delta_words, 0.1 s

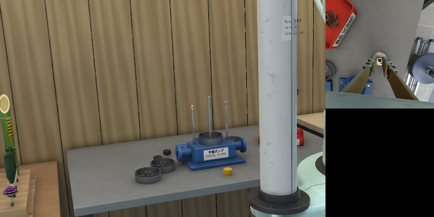R 369 499 1486, 0 100 0, 25 0 -97, 21. Camera 536, -1 21 98, 100 6 0

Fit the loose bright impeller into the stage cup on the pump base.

R right 0 close 10
